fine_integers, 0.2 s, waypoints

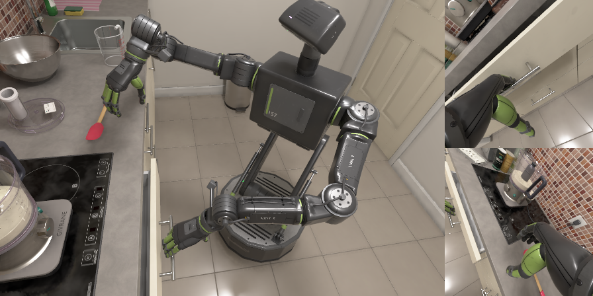R 474 -364 1070, 0 1 -100, 99 -16 0, 68, tips 15 5 124, 21 88 126, 4 89 125, -12 89 122, -28 94 108. L 597 -49 774, 0 0 -100, -70 71 0, 96, tips 15 12 123, 21 -112 122, 4 -106 125, -13 -107 122, -28 -104 102. Camera 856 202 1585, -59 -35 -73, -57 82 7
47364,-36450,107018,-23819,-20362,-31,6833,1508,497,12430,2099,8753,12556,402,8906,12534,-1246,8904,12171,-2752,9379,10750,59745,-4864,77405,11926,-29062,-3,9600,1506,1202,12307,2129,-11201,12164,399,-10621,12530,-1253,-10689,12155,-2814,-10438,10221

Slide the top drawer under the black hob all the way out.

46587,-41338,105390,-25505,-18398,-14,4722,1508,1797,12430,2099,7653,12556,402,7706,12534,-1246,7704,12171,-2752,8379,10950,55846,-853,77407,12108,-29065,-175,9600,1507,1199,12309,2129,-10101,12564,399,-10618,12530,-1253,-10691,12154,-2813,-10436,10222
